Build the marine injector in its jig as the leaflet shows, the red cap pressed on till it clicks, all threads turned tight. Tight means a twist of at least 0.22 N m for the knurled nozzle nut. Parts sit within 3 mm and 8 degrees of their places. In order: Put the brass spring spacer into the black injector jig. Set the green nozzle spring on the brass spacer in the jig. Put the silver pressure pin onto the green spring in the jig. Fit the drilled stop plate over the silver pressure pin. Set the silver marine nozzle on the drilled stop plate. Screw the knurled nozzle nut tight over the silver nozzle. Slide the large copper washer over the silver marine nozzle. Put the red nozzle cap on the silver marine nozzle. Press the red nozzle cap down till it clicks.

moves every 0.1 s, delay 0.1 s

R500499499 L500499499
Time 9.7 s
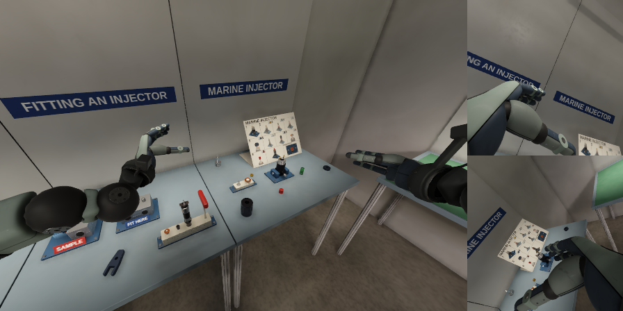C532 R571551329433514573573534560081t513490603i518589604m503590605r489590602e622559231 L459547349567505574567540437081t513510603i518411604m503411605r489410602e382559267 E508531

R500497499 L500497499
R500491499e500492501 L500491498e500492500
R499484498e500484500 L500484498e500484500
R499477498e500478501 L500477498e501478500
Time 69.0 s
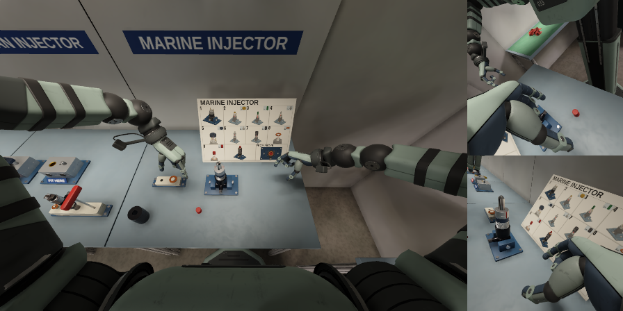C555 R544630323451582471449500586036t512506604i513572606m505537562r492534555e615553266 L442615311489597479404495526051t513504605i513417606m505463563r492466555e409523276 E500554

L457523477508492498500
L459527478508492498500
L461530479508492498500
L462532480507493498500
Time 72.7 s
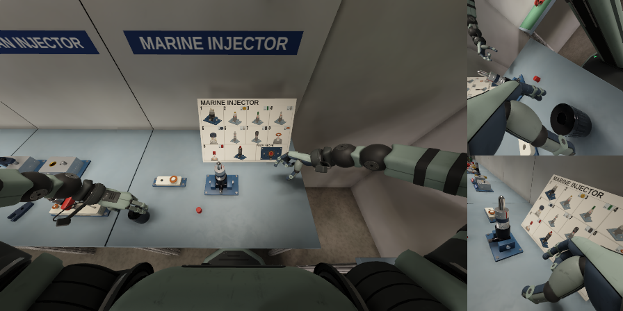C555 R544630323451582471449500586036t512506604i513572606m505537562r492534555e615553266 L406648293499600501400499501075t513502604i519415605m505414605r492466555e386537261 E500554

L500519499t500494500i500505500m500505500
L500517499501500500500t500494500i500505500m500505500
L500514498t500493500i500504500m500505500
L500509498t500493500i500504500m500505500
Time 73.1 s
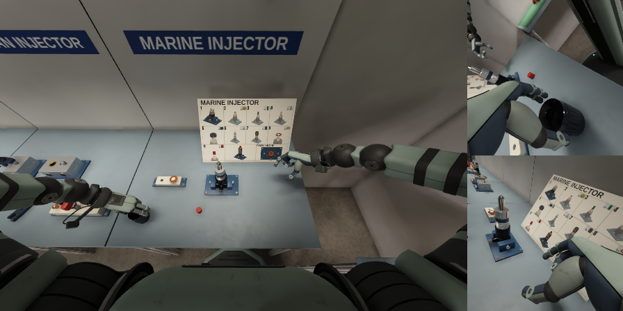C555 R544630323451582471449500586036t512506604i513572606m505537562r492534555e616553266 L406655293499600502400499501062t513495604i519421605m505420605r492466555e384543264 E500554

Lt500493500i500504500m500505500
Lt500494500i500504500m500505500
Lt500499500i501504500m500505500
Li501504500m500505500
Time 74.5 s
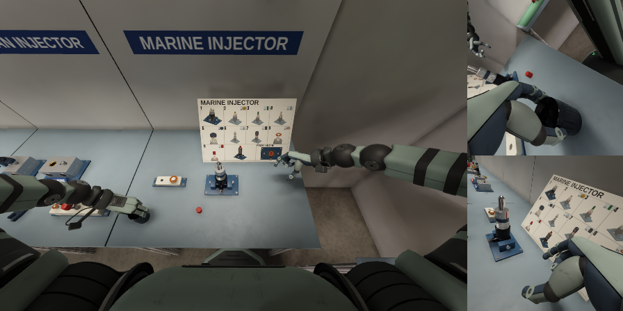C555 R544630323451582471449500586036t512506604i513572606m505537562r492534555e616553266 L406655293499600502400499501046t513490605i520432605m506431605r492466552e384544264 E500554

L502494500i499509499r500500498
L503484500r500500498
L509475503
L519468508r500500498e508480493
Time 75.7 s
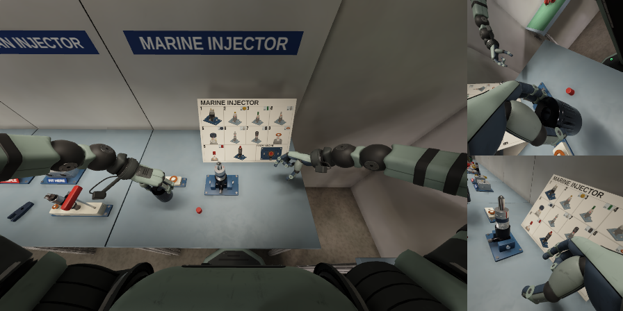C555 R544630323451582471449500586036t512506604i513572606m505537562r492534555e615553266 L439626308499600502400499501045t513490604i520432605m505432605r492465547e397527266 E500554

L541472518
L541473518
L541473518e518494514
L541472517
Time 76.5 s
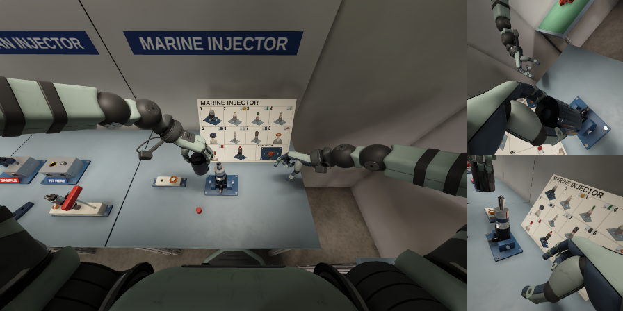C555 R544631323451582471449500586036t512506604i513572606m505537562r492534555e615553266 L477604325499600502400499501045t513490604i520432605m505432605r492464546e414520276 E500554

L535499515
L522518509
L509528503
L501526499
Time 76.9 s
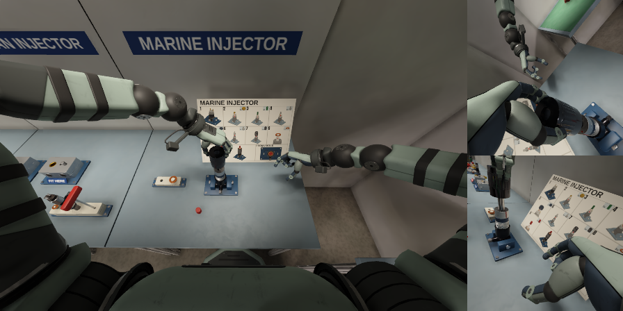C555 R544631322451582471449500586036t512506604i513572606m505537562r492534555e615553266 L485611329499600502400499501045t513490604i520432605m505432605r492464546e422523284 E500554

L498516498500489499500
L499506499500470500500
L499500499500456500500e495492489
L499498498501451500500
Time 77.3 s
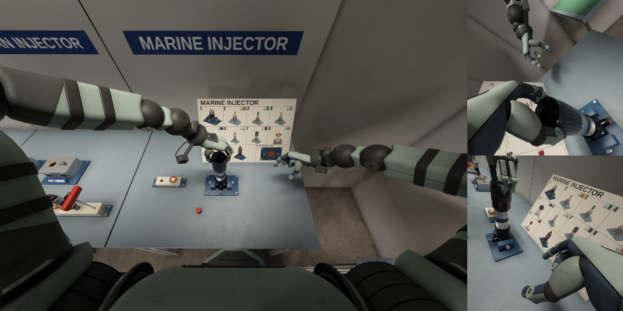C555 R544631322451582471449500586036t512506604i513572606m505537562r492534555e615553266 L485615329499600501406500465045t513490604i520432605m505432605r492464546e421523283 E500554

L499498499501450500500
L500497500501451500500
L500498500500451500500
L500498500500450500500
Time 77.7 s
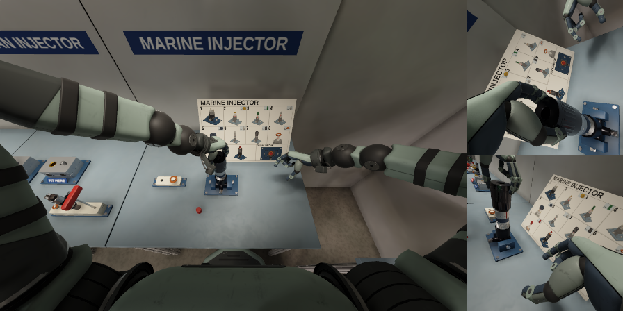C555 R544630323451582471449500586036t512506604i513572606m505537562r492534555e615553266 L485615329499600500460500408045t513490604i520432605m505432605r492464546e434515279 E500554

L500498499501450500500
L499498499501450499500
L499498499501450499500e553506496
L498498500500450499500e539514506
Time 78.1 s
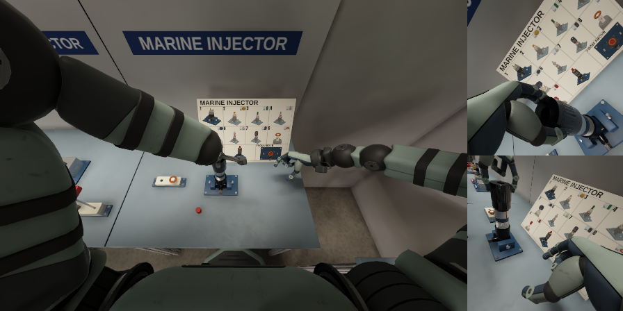C555 R544630323451582471449500586036t512506604i513572606m505537562r492534555e615553266 L485614329500600501522501402045t513490604i520432605m505432605r492464546e459513276 E500554

L498498499500460500500e524515511
L498498499500479500500
hold
hold
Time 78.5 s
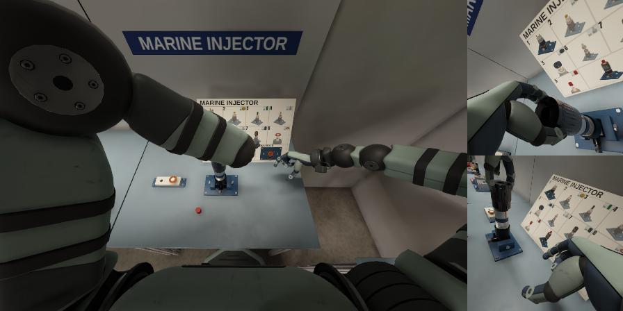C555 R543631322451582471449500586036t512506604i513572606m505537562r492534555e615553266 L485614329500600501556500417045t513490604i520432605m505432605r492464546e465517278 E500554

hold
hold
Lt500482497
L498499499
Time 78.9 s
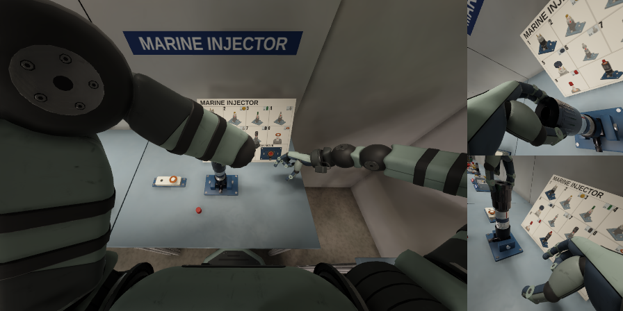C555 R544631323451582471449500586036t512506604i513572606m505537562r492534555e615553266 L485614329500600501555500417045t513490604i520432605m505432605r492464546e465517278 E500554

hold
hold
hold
L499498499
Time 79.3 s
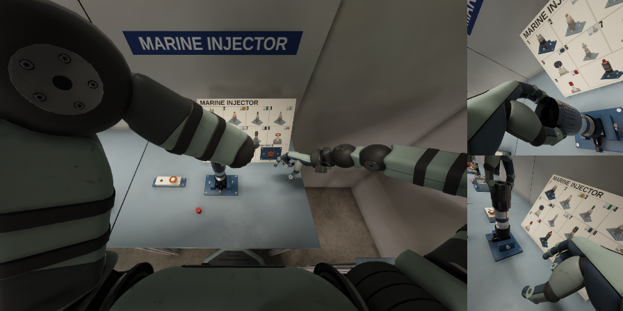C555 R544631322451582471449500586036t512506604i513572606m505537562r492534555e615553266 L485615329500600501555500417045t513490604i520432605m505431605r492464546e465517278 E500554

L499499499
L499501499
L499503499
L499508498
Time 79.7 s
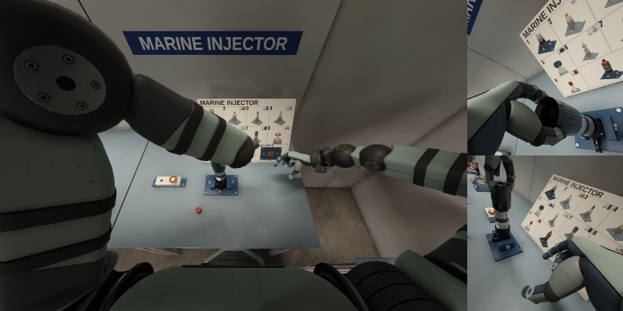C555 R544631323451582471449500586036t512506604i513572606m505537562r492534555e615553266 L485616329500600501555500417045t512490604i520432605m505431605r492464546e466517279 E500554

L499513498
L499516498
L499517499
L499517499500500500500e502515515
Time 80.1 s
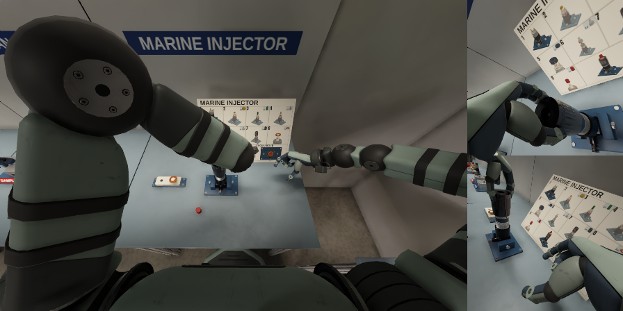C555 R544631323451582471449500586036t512506604i513572606m505537562r492534555e615553266 L485624329500600501555501417045t512490604i520432605m505431605r492464546e468521282 E500554

L499516498e498517518
L499515498
L499513499
L499507499
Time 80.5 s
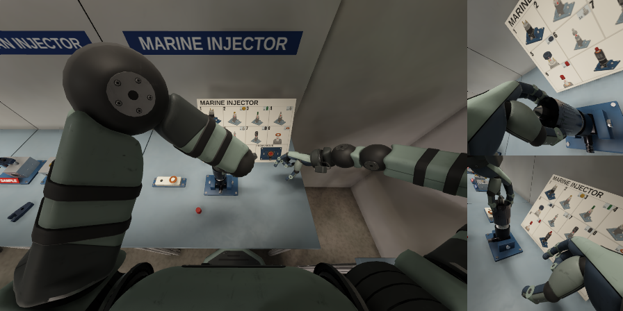C555 R544631322451582471449500586036t512506604i513572606m505537562r492534555e615553266 L485630329500600500555500417045t512490604i520432605m505431605r492464546e469527287 E500554

hold
hold
hold
L499499499500522500500
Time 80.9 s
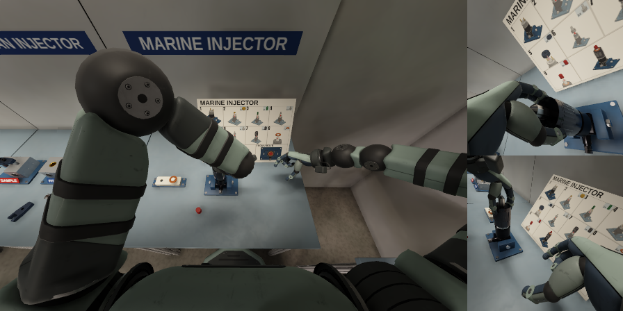C555 R544631322451582471449500586036t512506604i513572606m505537562r492534555e615553266 L485630329500600501555501417045t512490604i520432605m505431605r492464546e469528288 E500554

L499499500500543499500
L498499499500552499500
L498499499500551499500e451492502
L499500499500548500500e461492497
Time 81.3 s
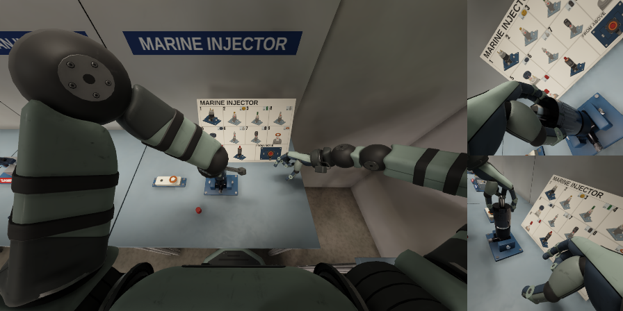C555 R544630323451582471449500586036t512506604i513572606m505537562r492534555e615553266 L485630329500600500483500402045t513490604i520432605m505432605r492464546e453523289 E500554

L499499499500546500500e461497499
L500499499500546500500
L500500499500548499500
L499499499500550499500
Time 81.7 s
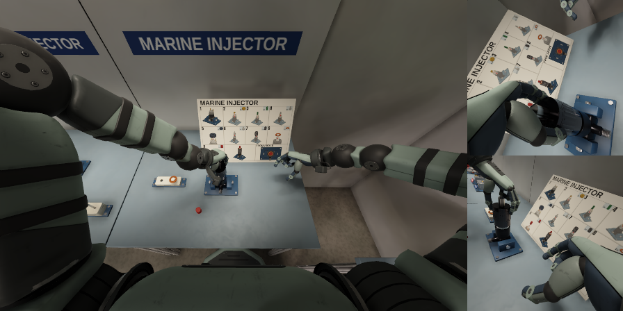C555 R544631323451582471449500586036t512506604i513572606m505537562r492534555e615553266 L485631329499600501431500427045t513490604i520432605m505432605r492464546e435524290 E500554

L499499499500553500500m500508499
L500499499500554500500
L500499499500555500500
L500499499500555500500
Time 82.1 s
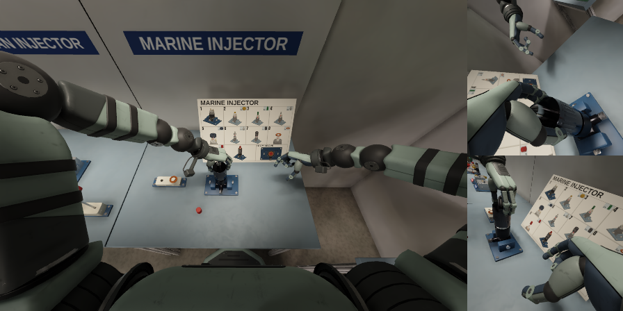C555 R544631323451582471449500586036t512506604i513572606m505537562r492534555e615553266 L485631329499600502400499505045t513490604i520432605m505432605r492464546e430531294 E500554

L500500499500554500500
L500500498500554500500
L500499498500555500500
L500499498500555501500
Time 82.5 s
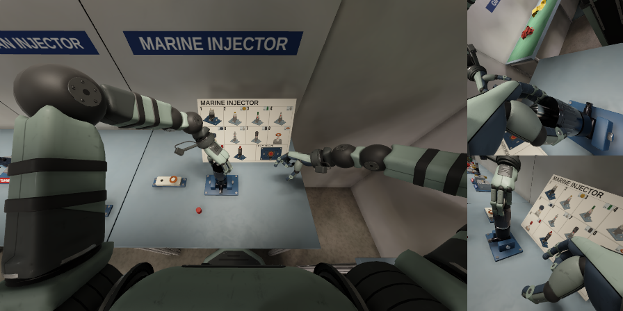C555 R544631322451582471449500586036t512506604i513572606m505537562r492534555e615553266 L485631329500600502433499575045t514490604i520432605m505432605r492464546e442538300 E500554

L500500498500554501500
L500500498500554500500
L499500498500554500500
L500499498500546500500
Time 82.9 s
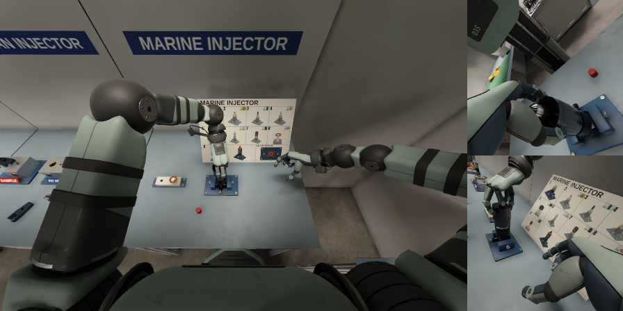C555 R544631322451582471449500586036t512506604i513572606m505537562r492534555e615553266 L485631329501600502496498600045t514490604i520432605m505432605r492464546e460544301 E500554

L500499498500526501500
Lt498482497
hold
hold
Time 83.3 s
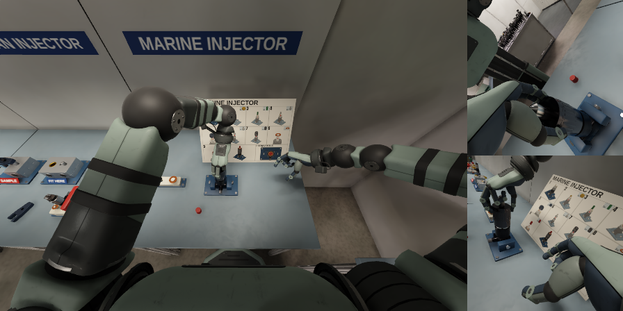C555 R544631322451582471449500586036t512506604i513572606m505537562r492534555e615553266 L485630329500600502519498598045t513490604i520432605m505432606r492464546e466545300 E500554

L500500498500497500500t499489499i499505500m500505499
L500500498500491500500t501498500i500501500m500501500
L500500498501475500500t501500500i500499500m500499500
L500501498501457500500t501500500
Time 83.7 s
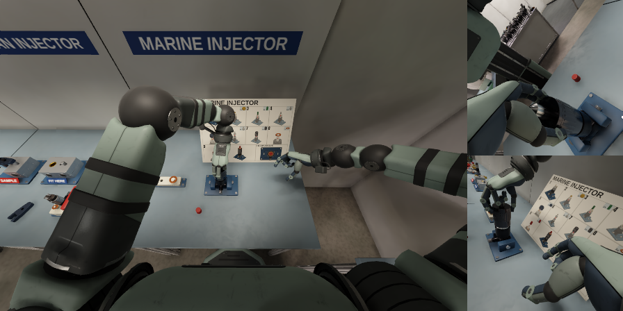C555 R544631322451582471449500586036t512506604i513572606m505537562r492534555e615553266 L485631329500600503494497600049t513492604i520431605m505431606r492464546e462544301 E500554

L498500499500448500500t501500500i500499500m500499500
L497499499500447500500t501500500i500499500m500498500
L498499499500447500500t501503500i500496500m500496500
L500499499500447500500t500506500i500493500m500493500r500501504e459486491
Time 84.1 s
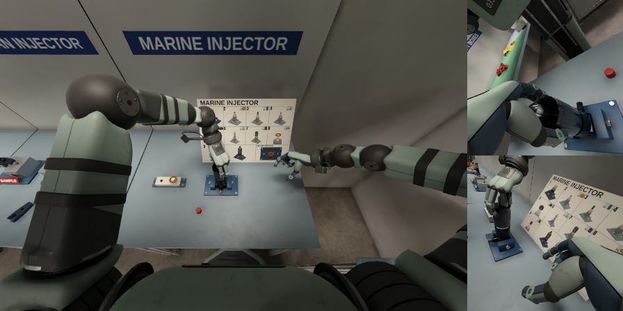C555 R544631322451582471449500586036t512506604i513572606m505537562r492534555e615553266 L485631329499600502432498574051t514493604i520429605m505429606r492464546e445538300 E500554

L500499499500447500500
L500499499501448500500t499503500r500501504
L499499499501448500500r500501505
L499499500501447499500i499500500
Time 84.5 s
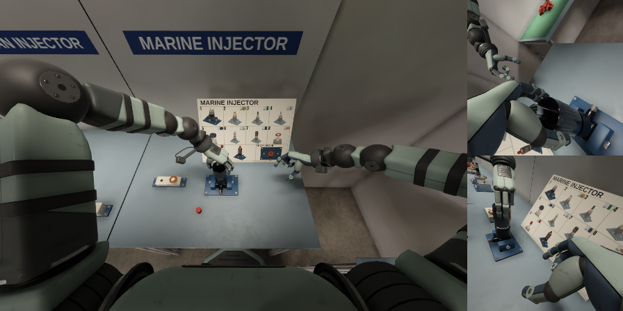C555 R544630322451582471449500586036t512506604i513572606m505537562r492534555e615553266 L485631329499600501400499506062t513498604i521423606m505423606r492466552e431531295 E500554

L499499500501447499500r500501504
L500499500500447500500r500500502
L500499500500447500500
L500499500501448500500e529489496
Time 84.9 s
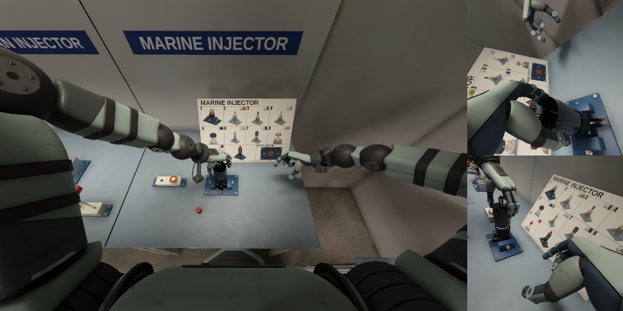C555 R544630323451582471449500586036t512506604i513572606m505537562r492534555e615553266 L485631329499600501431500427062t513498604i520423605m505423606r492466555e433525290 E500554

L500499500501450500500e527498502
L500499501501451500500e527508510
L499499501501450500500e534514514
L499498501501449500500
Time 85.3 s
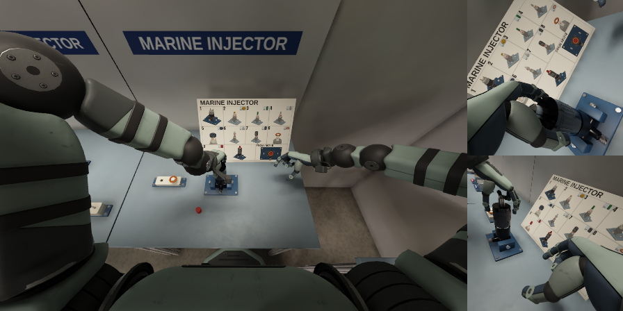C555 R544630323451582471449500586036t512506604i513572606m505537562r492534555e615553266 L485631329499600501487501401062t513498604i520423605m505423606r492466555e445527293 E500554

L499499500500448500500e551512504
L500499499500448500500
L499500498500461500500
L498500499501482500500
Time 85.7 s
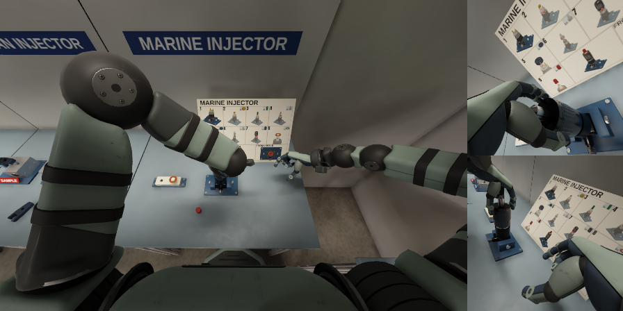C555 R543631323451582471449500586036t512506604i513572606m505537562r492534555e614553266 L485631329500600501554501416062t513498604i520423605m505423606r492466555e462531293 E500554

hold
hold
hold
hold
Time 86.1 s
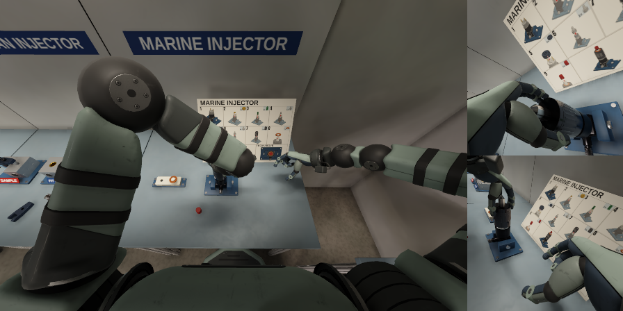C555 R544630322451582471449500586036t512506604i513572606m505537562r492534555e615553266 L485631329500600501555501417062t513498604i520423605m505423606r492466555e464532293 E500554

Lt500497500i500502500m500502500
Lt500494500i500504500m500505500
Li500504500
Lt500495500i500504500m500505500
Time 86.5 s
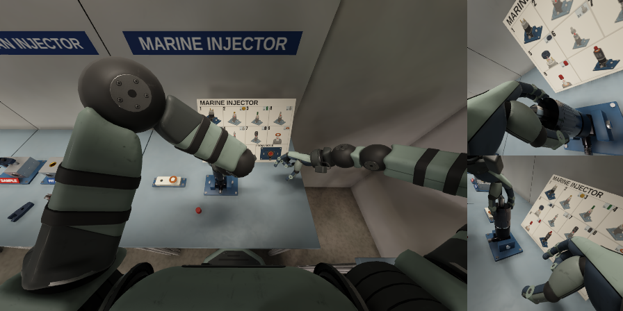C555 R544631323451582471449500586036t512506604i513572606m505537562r492534555e615553266 L485631329500600501555501417054t513494604i520427605m505427606r492466555e464532293 E500554

Lt500495500i500504500m500505500
Lt499500500i500504500m500505500
Lt500501500i500505500m500505500
Li500505500m500501500
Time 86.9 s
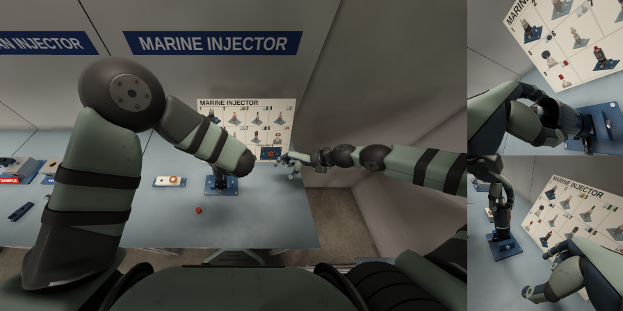C555 R544631323451582471449500586036t512506604i513572606m505537562r492534555e615553266 L485631329500600501555501417049t513493604i520431606m505431606r492466555e464532293 E500554

Li500505500
Lt500493500i500501500m500503499
Lt500486499i500504499m500507498r500500498
Lt501480498i499507499m500509498
L499500499500506500500i499508499m500509498r500500497
L499500499500525500500t501481498i499509499m500511498e478496503
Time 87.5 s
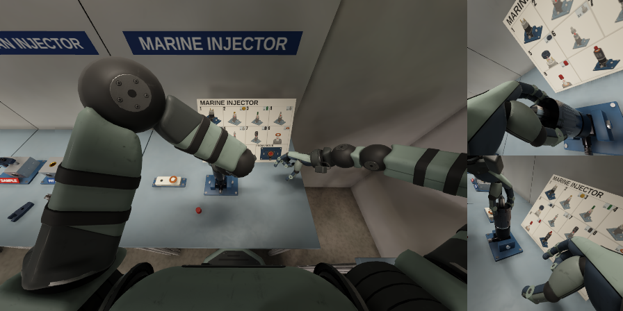C555 R544631323451582471449500586036t512506604i513572606m505537562r492534555e615553266 L485631329500600501553501415046t513491604i520433605m505432605r492466553e463531293 E500554

L499500499499543500500r500500498
L498500499499551500500r500500498
L498501498500551500500e447491497
L499501498500550500500t499481497m500510498r500500498e457488490
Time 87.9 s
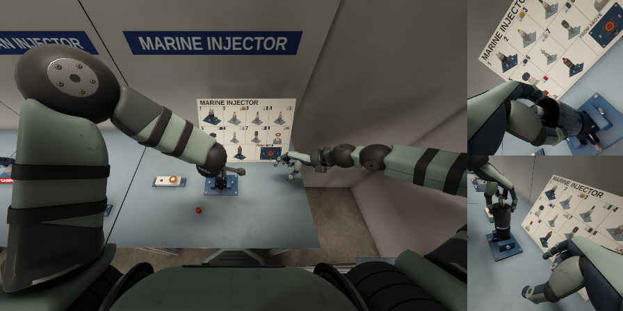C555 R544630323451582471449500586036t512506604i513572606m505537562r492534555e615553266 L485631329500600501488500401046t515491605i520433605m505433605r492466551e444528294 E500554

L499501497500550500500e469489489
L499501498499551500500t498481497r500500498e470498494
L499501498499553500500
L499501499500555499500
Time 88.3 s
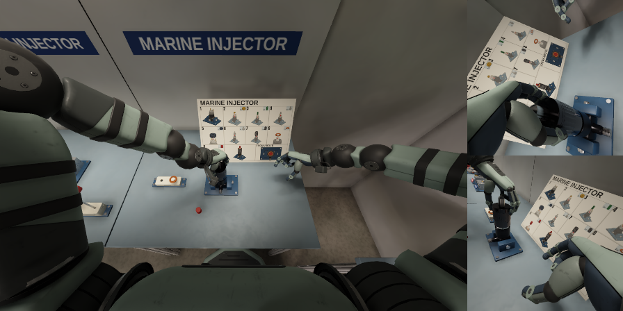C555 R544630323451582471449500586036t512506604i513572606m505537562r492534555e615553266 L485631329498600501425500434046t513491604i520433605m505433605r492466549e431526291 E500554

L499501499500555499500r500499499
L499501499500555500500
L499501499500555500500
L499501499499554500500
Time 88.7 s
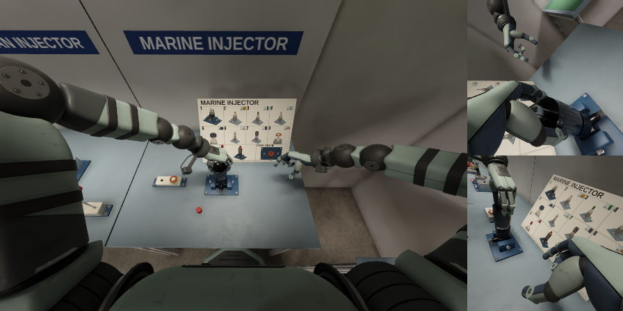C555 R544630323451582471449500586036t512506604i513572606m505537562r492534555e615553266 L485631329500600502401500517045t514491604i520433605m505433605r492465548e429533295 E500554

L499501499500554501500t498481498r499499499
L499501499500555501500
L499501499500554501500
L499501500500554500500
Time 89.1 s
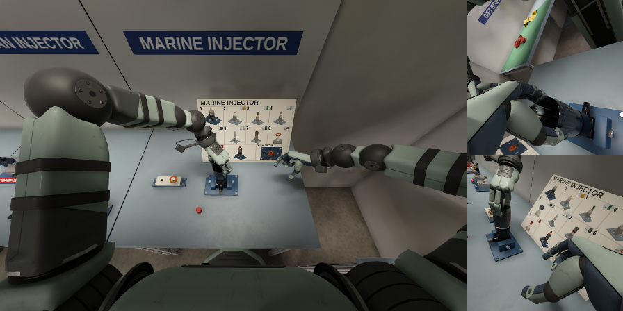C555 R544630323451582471449500586036t512506604i513572606m505537562r492534555e615553266 L485631329500600503442498581045t513491605i520433605m505433605r491464547e443539301 E500554

L500501500500554500500
L500501500500555501500
L500501499500552501500
L500500499500535501500
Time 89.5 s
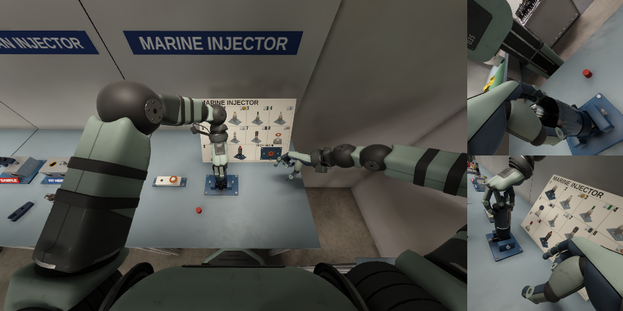C555 R544630323451582471449500586036t512506604i513572606m505537562r492534555e615553266 L484630329501600502512498599045t514491605i520433605m505433606r491464547e462544301 E500554

hold
hold
hold
L501501499500498501500t498485498i499507499m500508498
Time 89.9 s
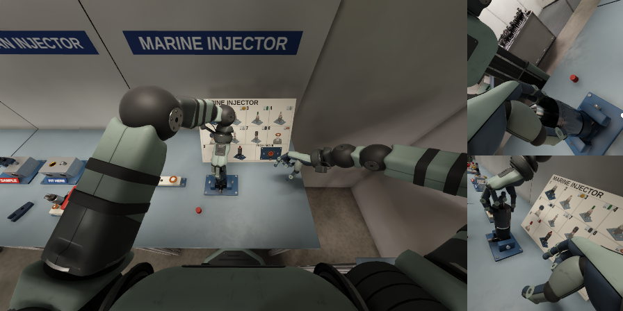C555 R544630322451582471449500586036t512506604i513572606m505537562r492534555e615553266 L485630329500600502518498598045t513491605i520433605m505433606r491464547e466544300 E500554

L501501499500492501500t499494500i500503500m500503500
L501500499501475500500t501500500i500499500m500500501
L501500499501457500500t501501500m500499500
L499500499500448500500t501501500i499500500
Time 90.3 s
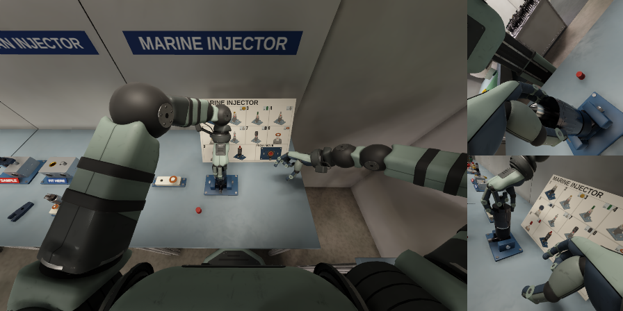C555 R544630322451582471449500586036t512506604i513572606m505537562r492534555e615553266 L485631329500600503484497599049t513492605i520431605m505431606r491464547e457543301 E500554

L498500499499447500500i499500500m500499499
L499499499500447500500t500503500i500498500m500498500
L500498499500447500500t500505500i500493500m500493500r500501502
L500498499500447500500t500506500i500492500m500493500r500501504
